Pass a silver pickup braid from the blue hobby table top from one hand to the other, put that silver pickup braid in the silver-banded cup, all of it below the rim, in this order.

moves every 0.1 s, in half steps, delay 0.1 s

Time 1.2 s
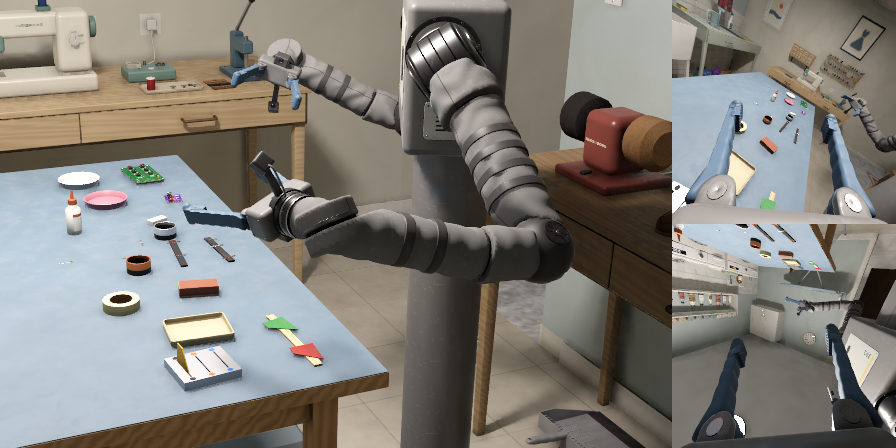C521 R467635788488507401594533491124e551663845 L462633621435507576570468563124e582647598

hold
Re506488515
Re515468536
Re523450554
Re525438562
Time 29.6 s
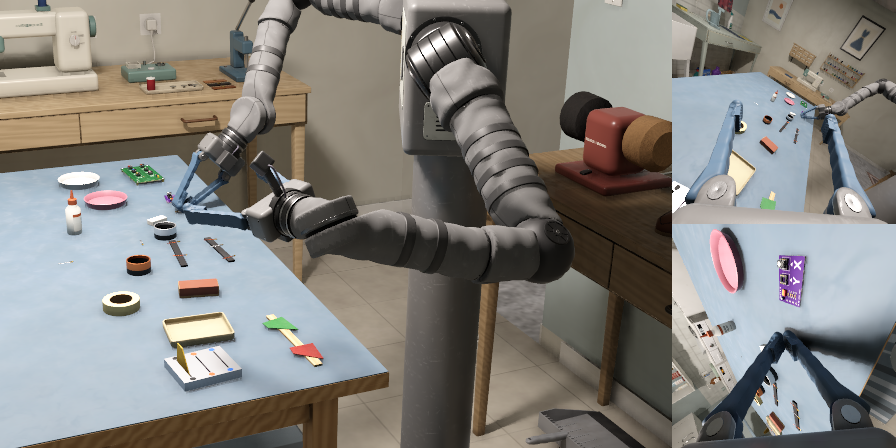C521 R421694765440571463560571537000e482587842 L462633621435507576570468563124e582647598

R524510505498504500500
R526510506
R524510505498504499500
R526510506500504498500
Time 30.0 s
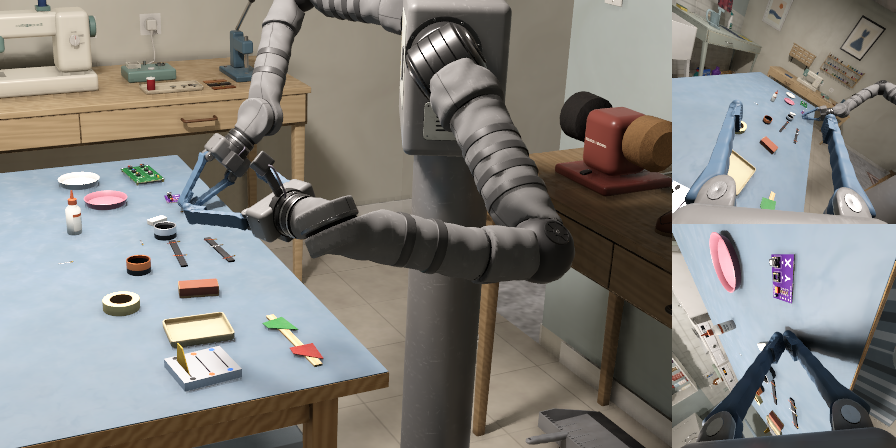C521 R424694766438569464559572535000e483589845 L462633621435507576570468563124e582647598

R524510505500504498500
R526510506500504498500
R526510506500504498500
R524510507500504500500
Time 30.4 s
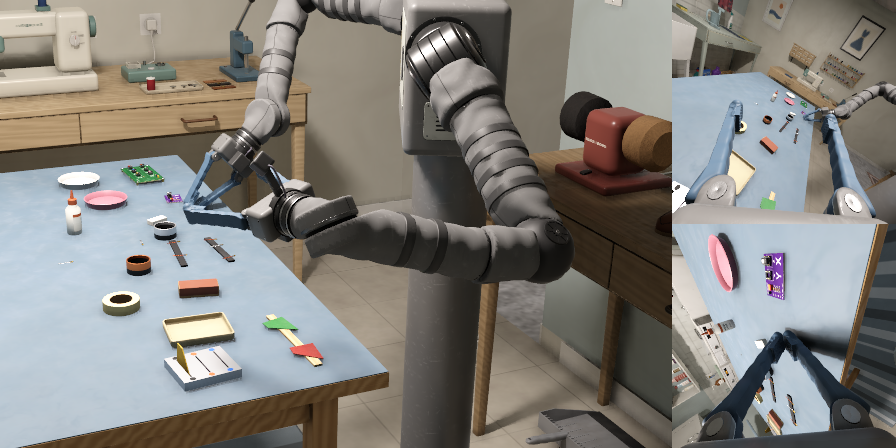C521 R427694766437569464560573534000e484590846 L462633621435507576570468563124e582647598

R524510507
R524510507498504500500
R526510506
R526510504500504498500
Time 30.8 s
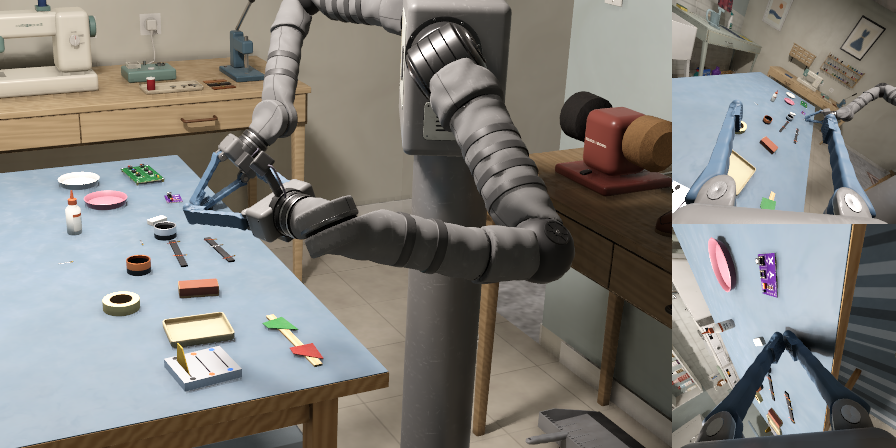C521 R430694767435567465559574532000e487592849 L462633621435507576570468563124e582647598

R526510504500504498500
R526510504
R526510506
R524510505500500500500
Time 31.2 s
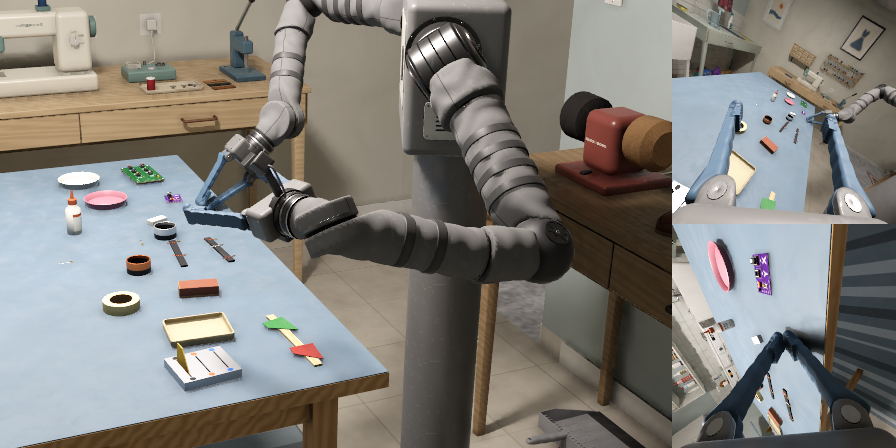C521 R434694768434567466559574531000e488593850 L462633621435507576570468563124e582647598

R517508504
R515502505
R511490504
R509474504
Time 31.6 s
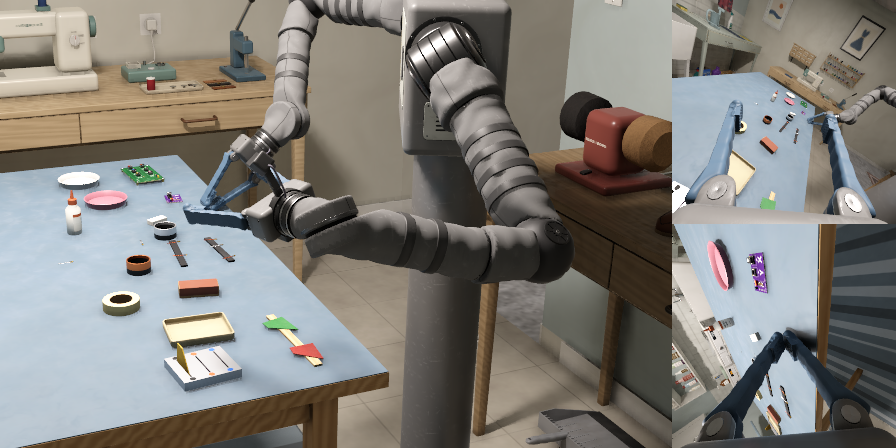C521 R436694768433566466559575531000e489594851 L462633621435507576570468563124e582647598

R505460503
R505456503
R504462501
R502474501
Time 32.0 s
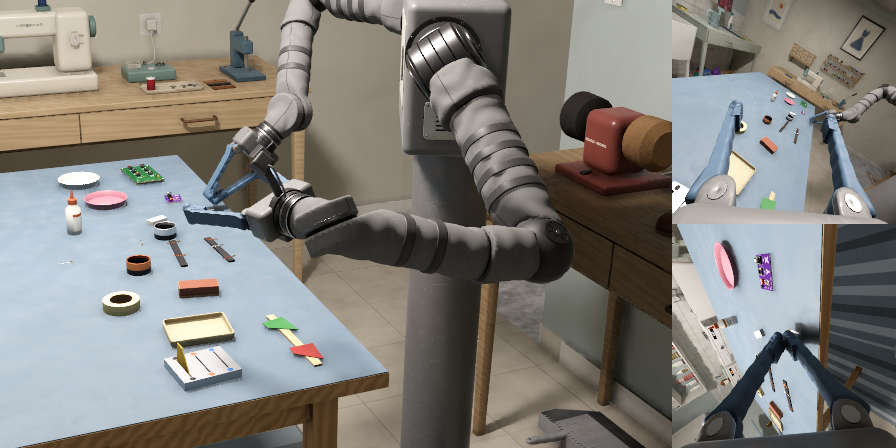C521 R437689769434567466559574531000e490590852 L462633621435507576570468563124e582647598

hold
hold
hold
hold
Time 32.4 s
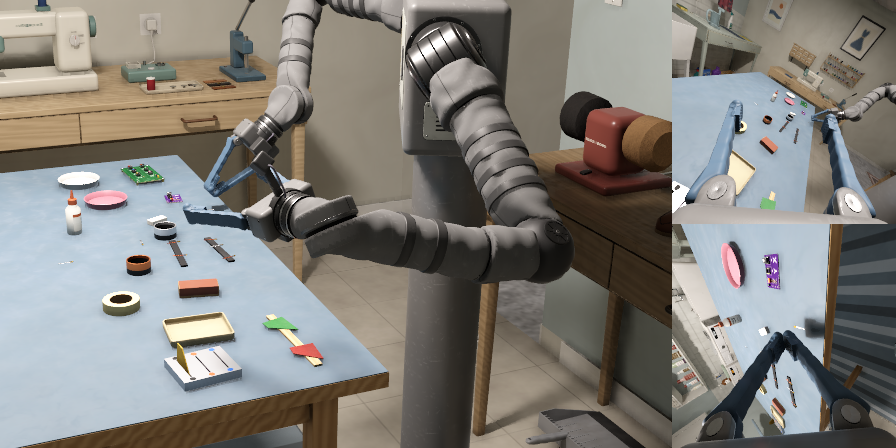C521 R437686769434567466559574531000e491587853 L462633621435507576570468563124e582647598

R494508499500502500500
R487518497500504498500
R480530494500506498500
R476538493500508498500
R480540492
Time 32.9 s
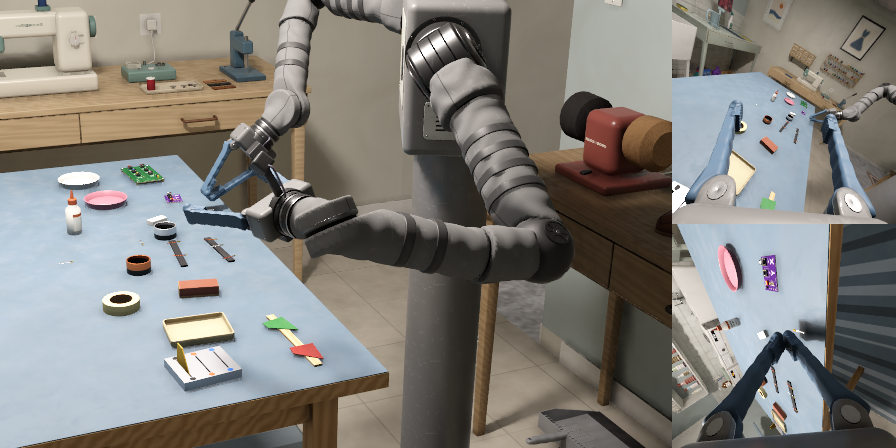C521 R435689768434567467561574529000e489589851 L462633621435507576570468563124e582647598

R486534495500506500500
R493524497e497528497
R498516500e505526505
Re508518508
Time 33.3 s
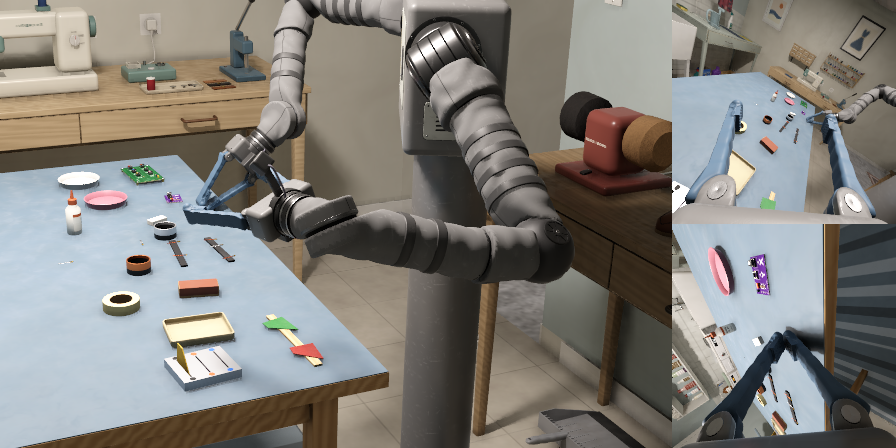C521 R433694767433567469562574527000e486594848 L462633621435507576570468563124e582647598

hold
hold
R500508502
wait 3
R503508503
R507508504500498500500
R512508505
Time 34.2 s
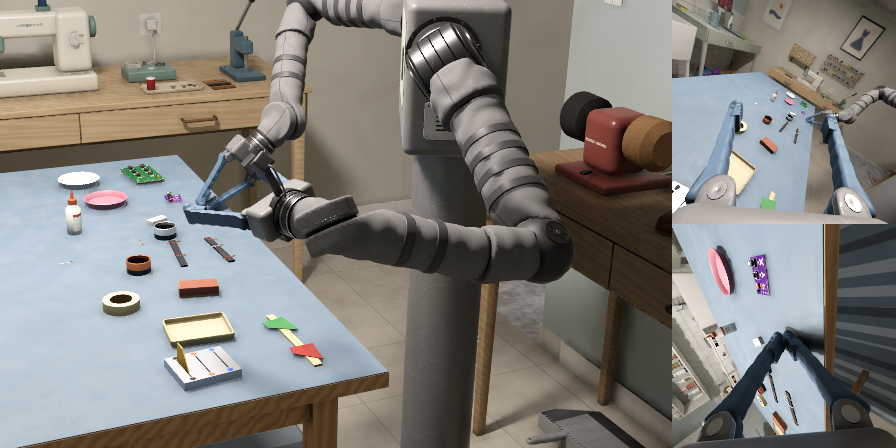C521 R433694767432567469561574527000e488596850 L462633621435507576570468563124e582647598

R514508507
R516508507500498498500
R516508507500498498500
R516508507
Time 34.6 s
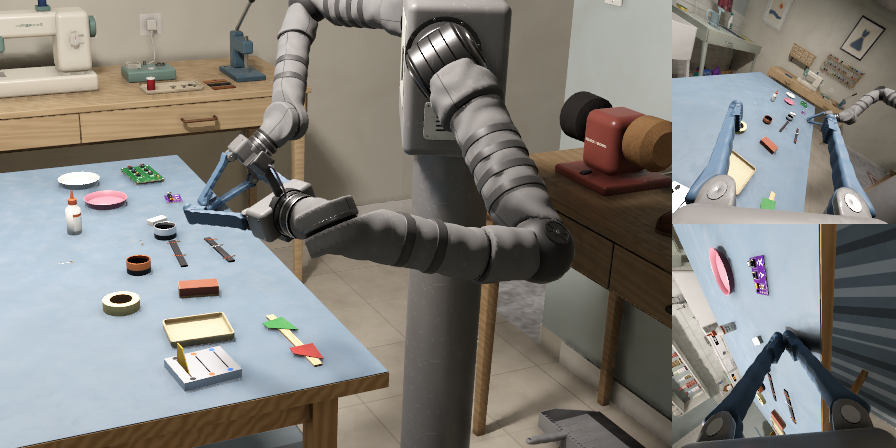C521 R434694768432567469560575528000e489596851 L462633621435507576570468563124e582647598

R516508507500498500500
R516508507
R516508507500496500500
R514508507
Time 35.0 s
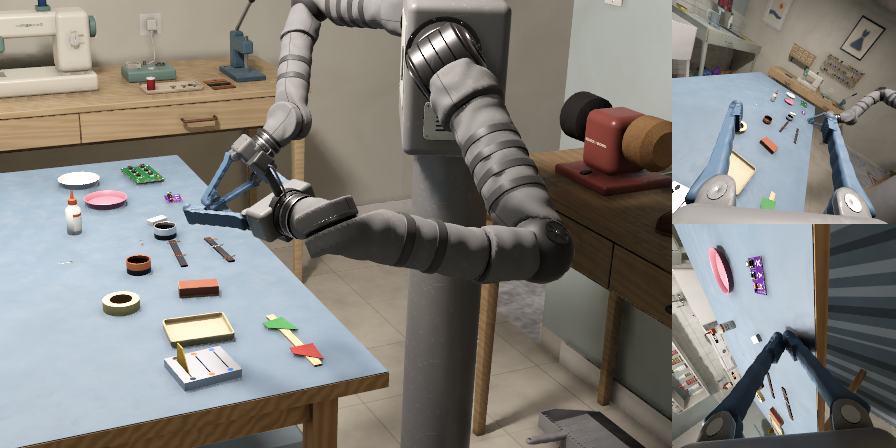C521 R436694769432566467559575528000e491597853 L462633621435507576570468563124e582647598

R514508507
R516508507500498498500
R516508507
R516508507500498500500
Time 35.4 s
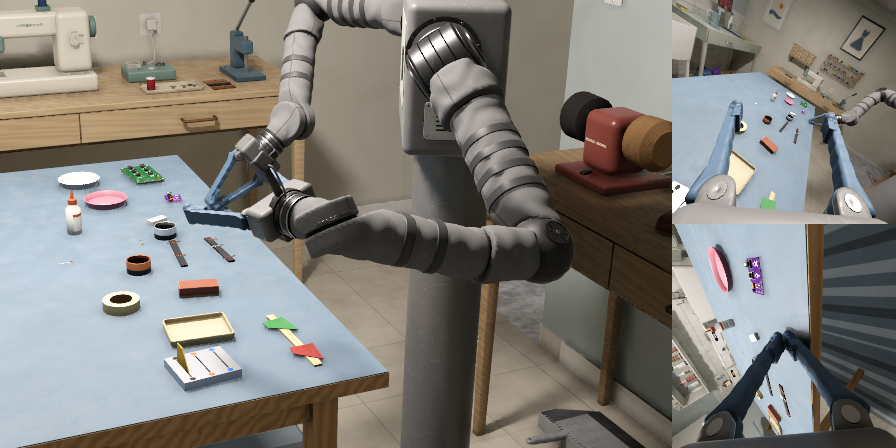C521 R438694770432565466559576529000e492597854 L462633621435507576570468563124e582647598

R518508506500498500500
R515508505
R515508505500498498500
R516508507500498498500
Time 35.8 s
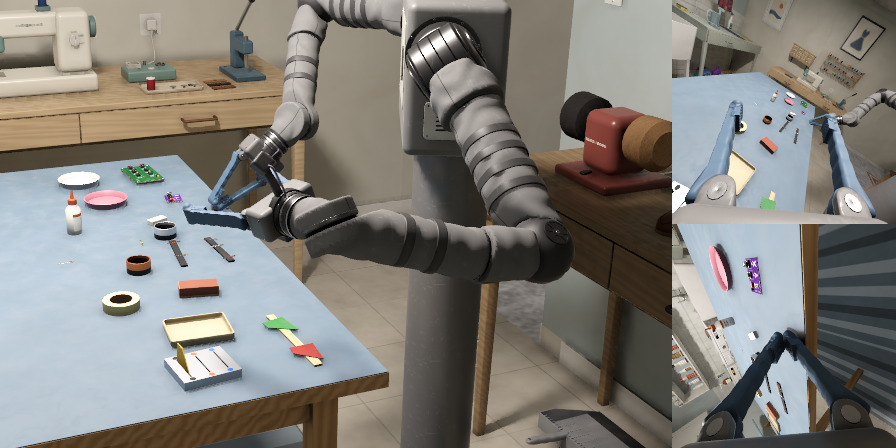C521 R439694770432565465557576530000e494597855 L462633621435507576570468563124e582647598

R514508507e517510512
R516508507500498500500e523514517
R515508505500498500500e523518517
R515508505e523516517
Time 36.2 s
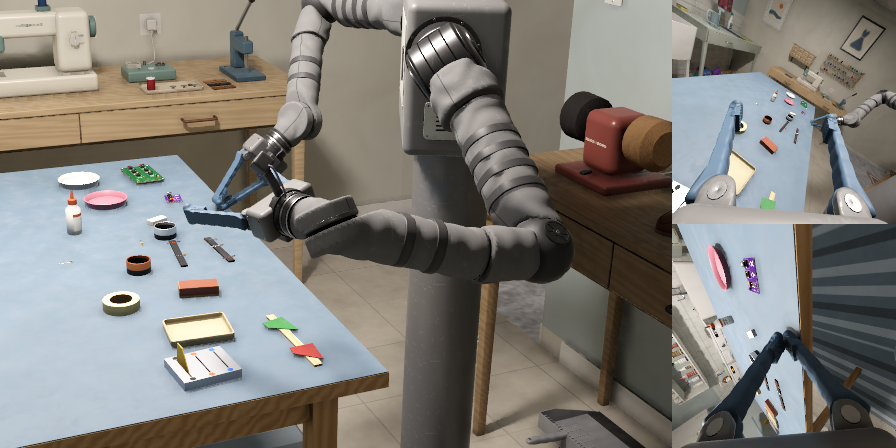C521 R442694771432564464557577530000e497599858 L462633621435507576570468563124e582647598

R514508505500498498500
R514508505500498498500
hold
hold
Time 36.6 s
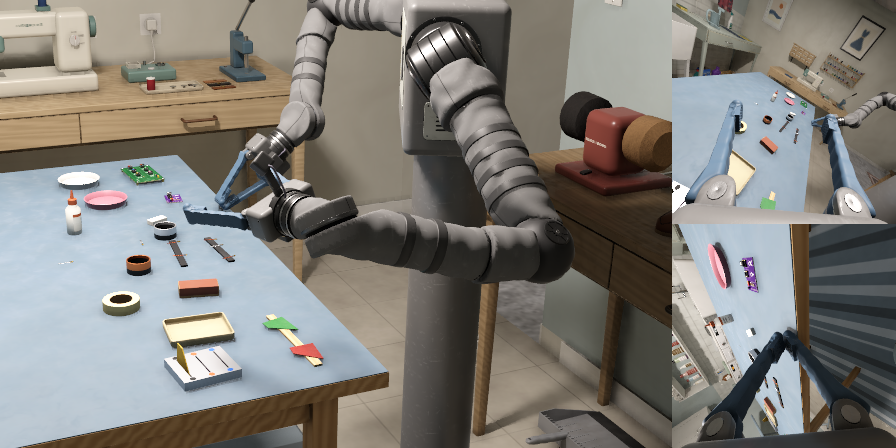C521 R443694772432564463556577530000e499600860 L462633621435507576570468563124e582647598

hold
hold
R507508503
hold
hold
R507508503
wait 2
R502506500
R500504498
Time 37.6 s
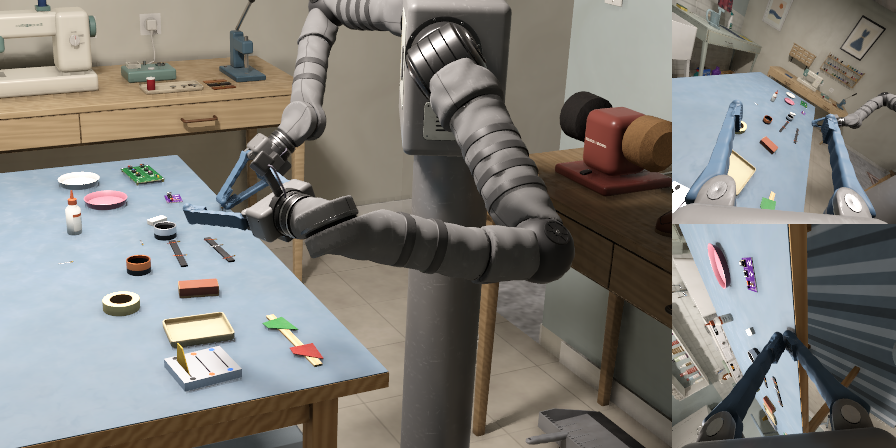C521 R443694772432564463556577531000e500600860 L462633621435507576570468563124e582647598

R498498499
R498490499
R500478500
R507470503498500500500
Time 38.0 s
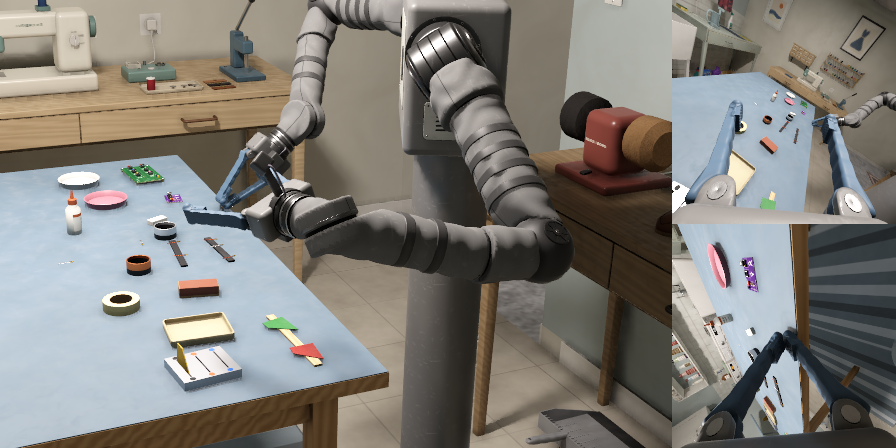C521 R443693772433564463557576531000e500599860 L462633621435507576570468563124e582647598

R516472508496500507500
R527480512493500514514
R535496516490502519500e566548536
R537510516489502521500e574562534
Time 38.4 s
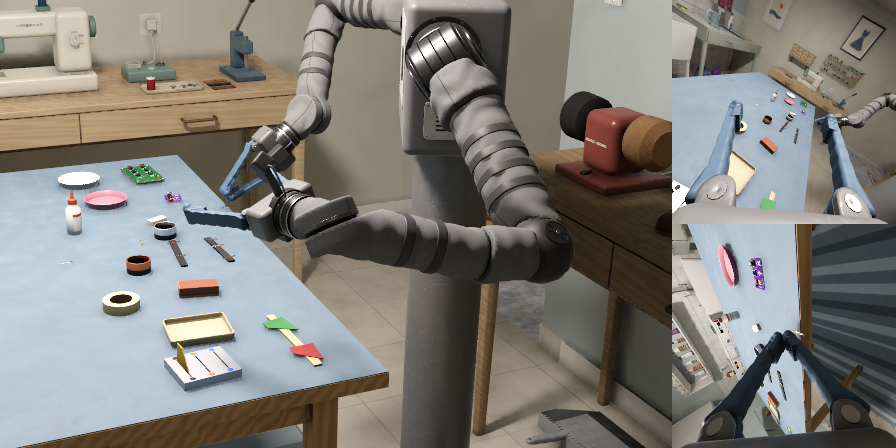C521 R447689774429559461552581528000e506601864 L462633621435507576570468563124e582647598

R530524515489500521500e565568524
R523532511489500521500e553564514
R512532505e532552505
R502528501496500509500e516538498
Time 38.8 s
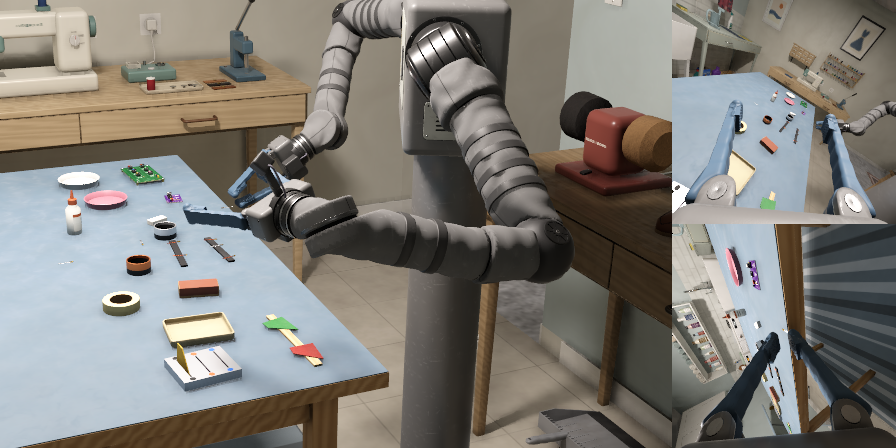C521 R451693775424550459544587523014e514609867 L462633621435507576570468563124e582647598

R495518497
R495512497
hold
R498502500
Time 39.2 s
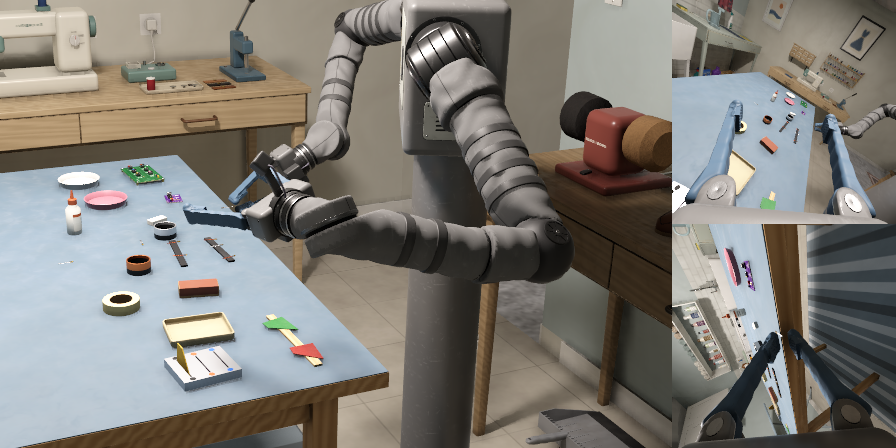C521 R450696775422547458541588522014e516614867 L462633621435507576570468563124e582647598

hold
hold
R489502498500506500500
R483502496500510500500
R480502494
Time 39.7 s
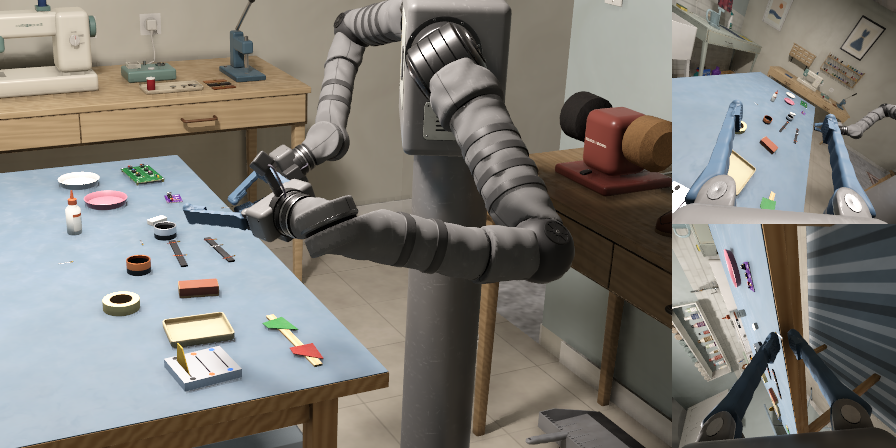C521 R449696775422547459542588522014e515614867 L462633621435507576570468563124e582647598

R486502493
R491500496
R495498497
R498494499
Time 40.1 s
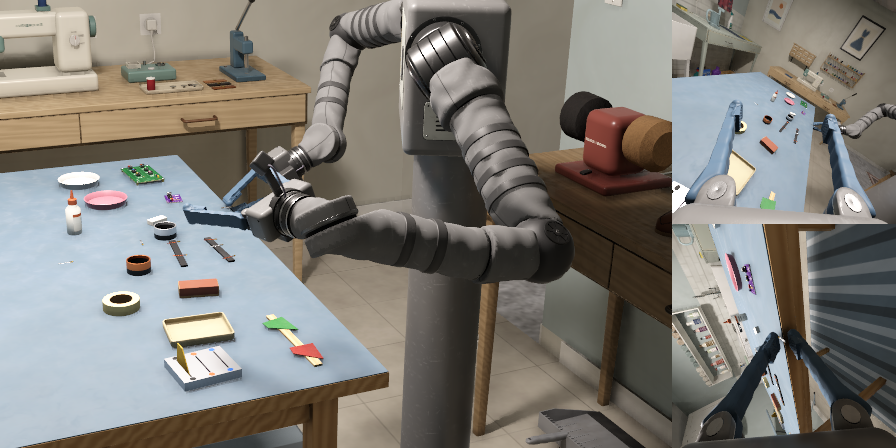C521 R447697774421547462542588520014e513616865 L462633621435507576570468563124e582647598

R500492498
R500490500
R498490500
hold
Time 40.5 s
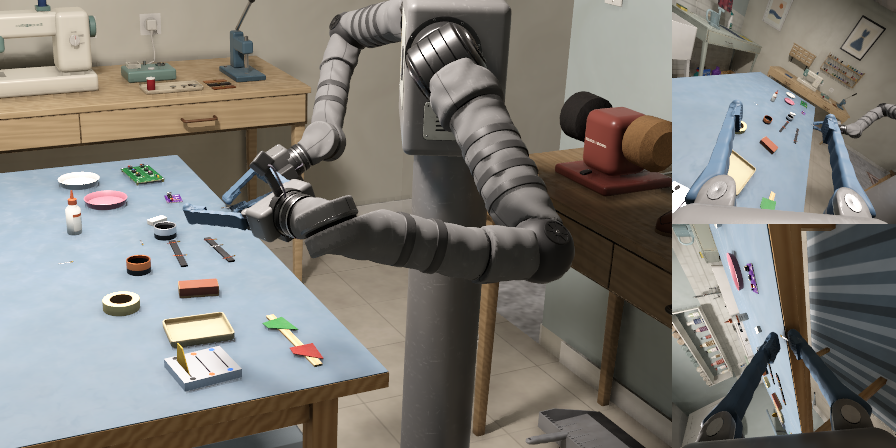C521 R447695774421547462542588520014e513615865 L462633621435507576570468563124e582647598

R500496500
R500498500
R500498500500500500486
hold
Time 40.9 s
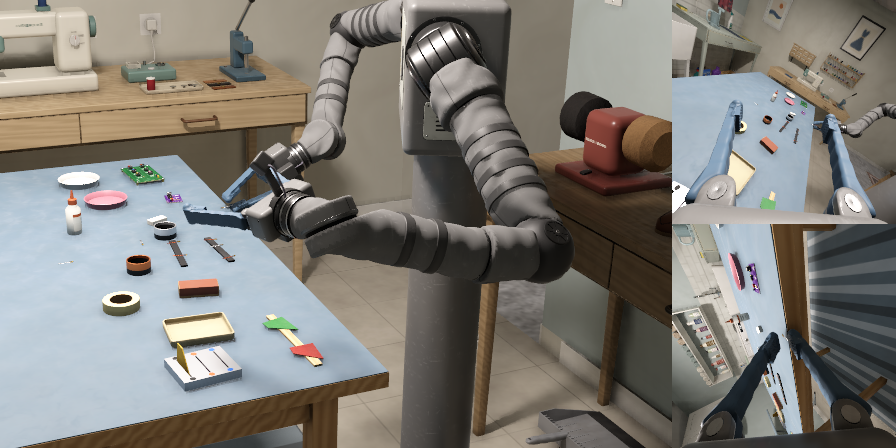C521 R447695774421547462542588520014e513615865 L462633621435507576570468563124e582647598

R500500500
hold
hold
hold
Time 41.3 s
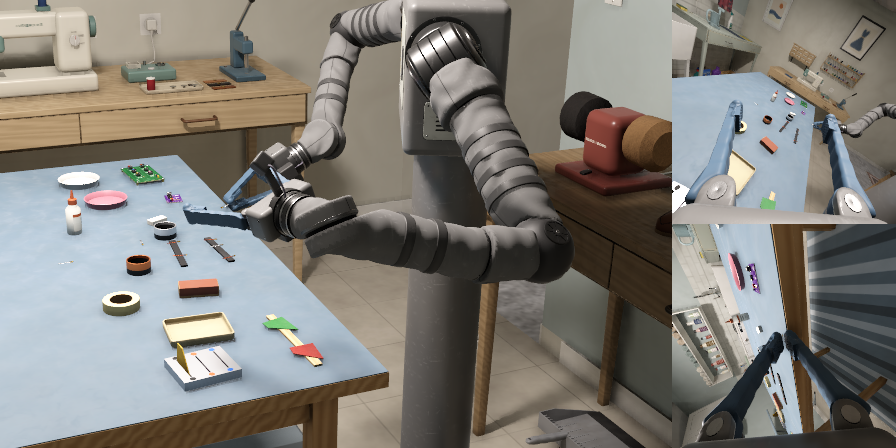C521 R447695774421547462543588520000e513615865 L462633621435507576570468563124e582647598

hold
hold
R500498500 L498502509501502498460
R500496500 L494504520503504493460
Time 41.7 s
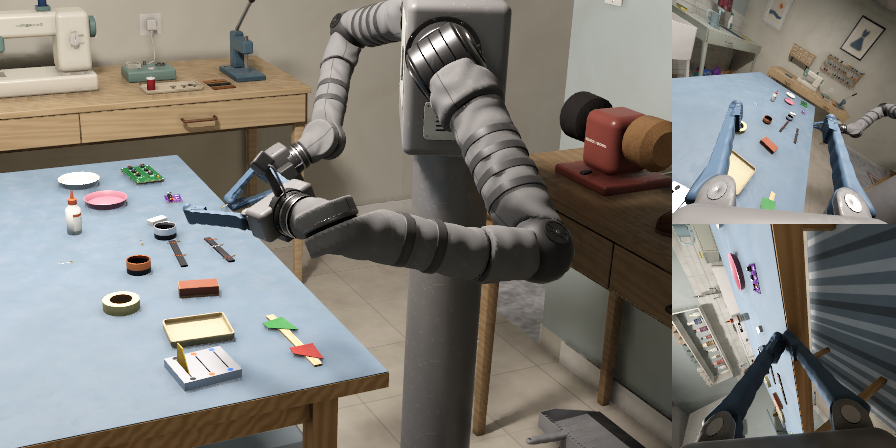C521 R447695774421547462542588520000e513615865 L462633621435507576570468563124e582647598

R498492499 L491508539505506486460
R495488497 L489512556508508482500
R488482495 L485518575511512475500
R482476492 L480520591512516471460
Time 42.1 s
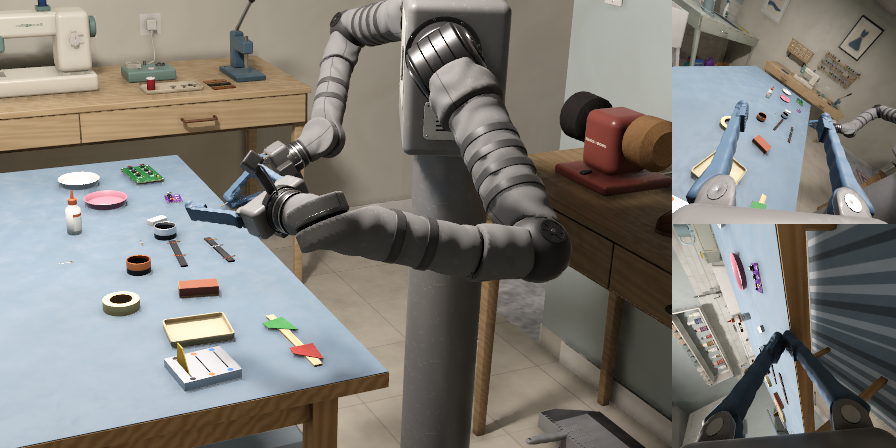C521 R446693774421547462542588520000e513614865 L461635628439509578570461560095e580646597

R470466487 L477522602513518466460
R461456483 L478522606514518464460
R455448476498496500500 L478522608514518464460
R458444469495490503500 L478522608514518464500
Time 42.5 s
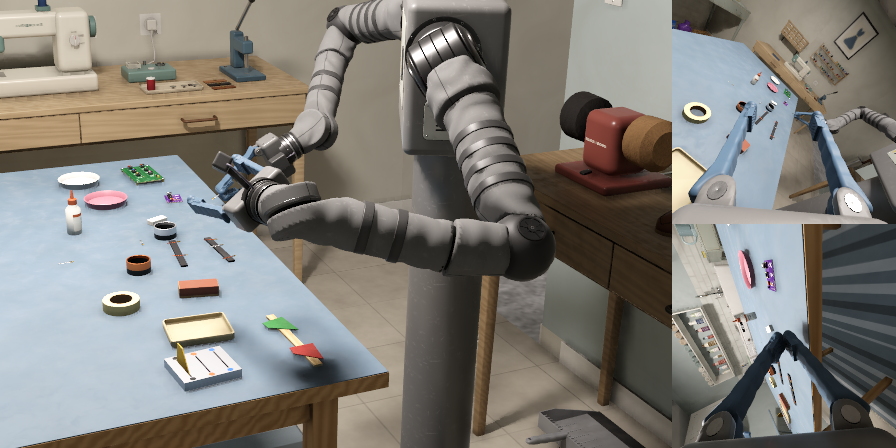C521 R441687772420547462542588520000e511612865 L457638645449514585566443549079e573643593

R467444463491480506500 L476522608514518464460
R478448458487472507500 L476522608514518464470
R490452457486464510500 L478522608514518464500
R499456453482458510500 L478522608514518464500
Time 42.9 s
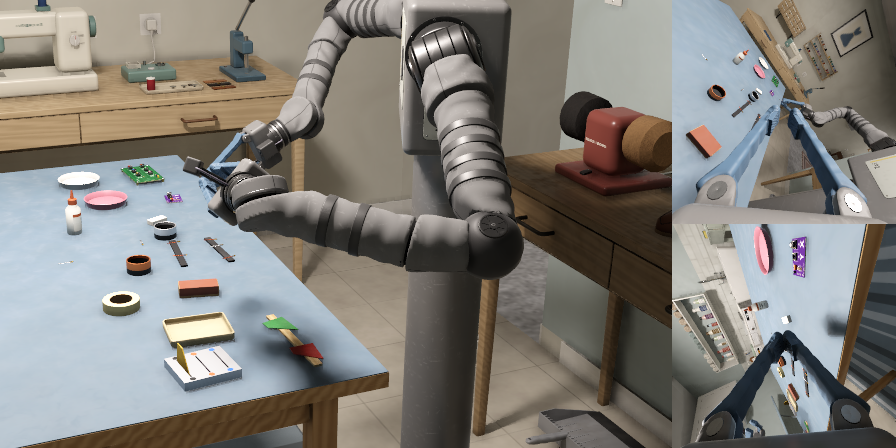C521 R436677764425541448536591520000e509607865 L452643665464515592556425534014e557641588

R505458452482454512500 L478522606514518464500
R507462453482454512500 L477522604512516464500
R508470463486462510500 L481518585510514471500
R507480476489472507500 L486512563507510478500
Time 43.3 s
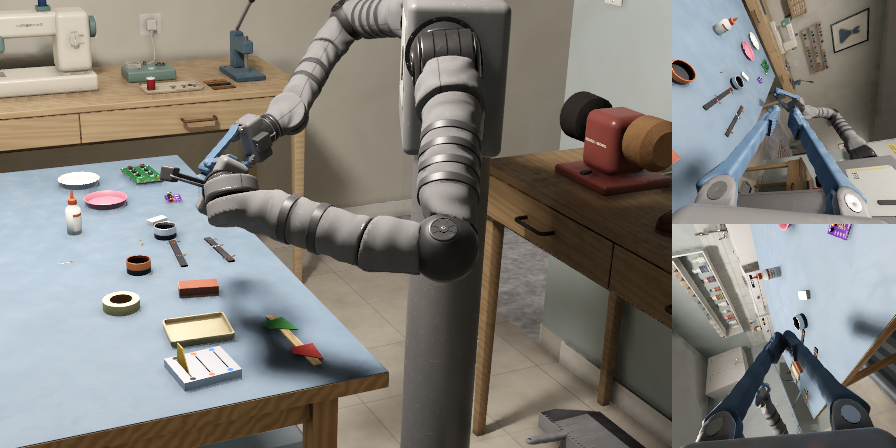C521 R436670756438530427525595518000e514610867 L449646683476514596542412523014e542644590

R506484482491480504500 L490508545507506484500
R503488485493484506500e522540499 L491508539505506486500
R501490487495486505500e503516497 L490508537505506488500
R500488484495484505500e478486493 L489508542505506486500
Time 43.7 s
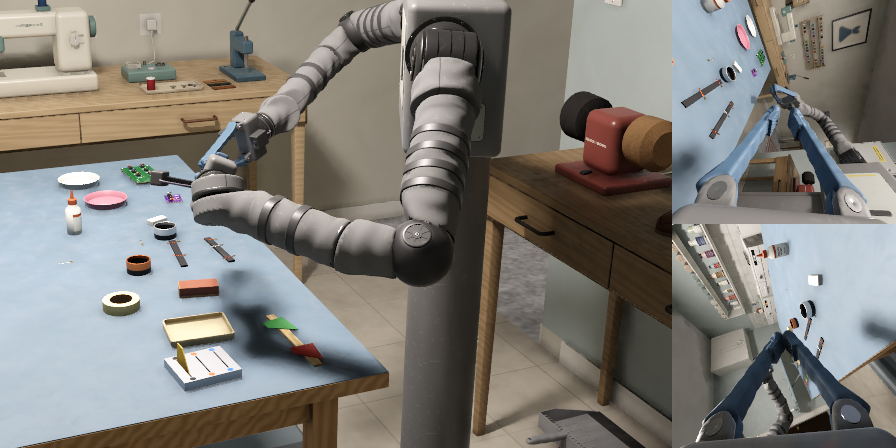C521 R437668754445526421521596517000e517615867 L447647689481513597536409519014e537646592

R502476473489476507500e445454486 L486512561508510480500
R505468462486464510500e424440475 L483516584510514471500
R510464456484456510500 L478520600513518466500
R514462454484452510500 L478520606515518466500
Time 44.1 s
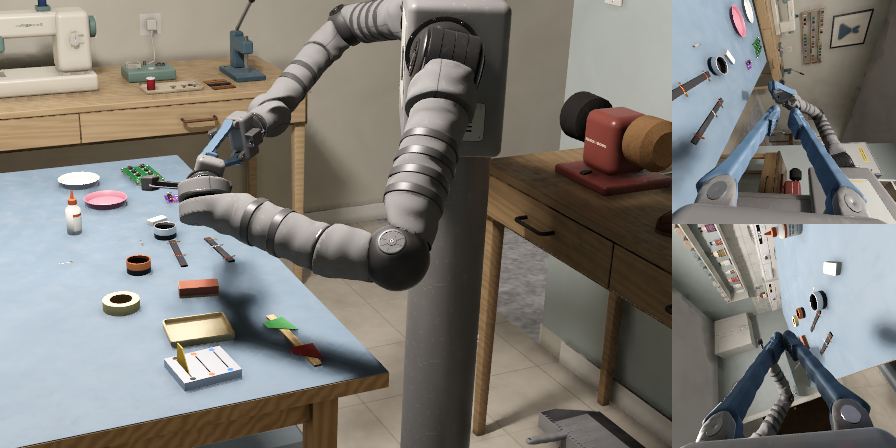C521 R437664749456518412514598513000e511611865 L445650700489510599525404512014e529650598

R512462454484452510500 L479518604513516466500
R510462456482454510500 L480516599511514469500
R509464459484458510500 L484514590509512475500
R508470465486464510500 L490510578506508482500
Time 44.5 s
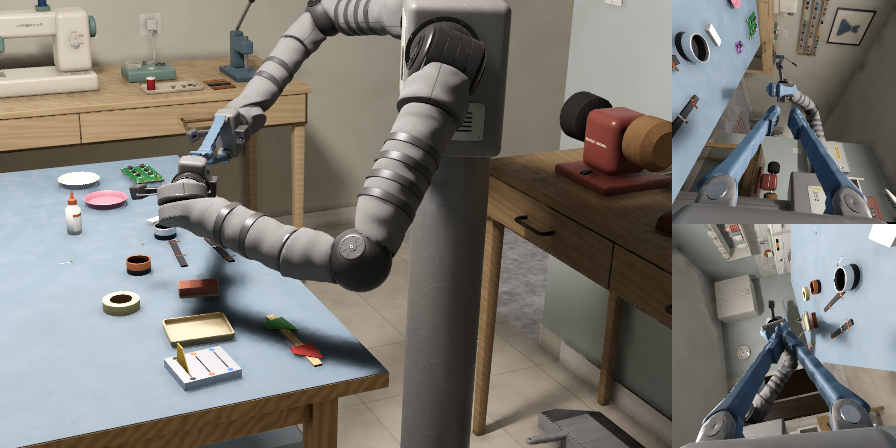C521 R439658742480507402505600506000e498605858 L441653717500503600507400503014e516657610

R506476474489472507500 L495506567504504489500
R504484483493480506500 L497504556
R502490491495490503500 L498502546
L500500537500500500500
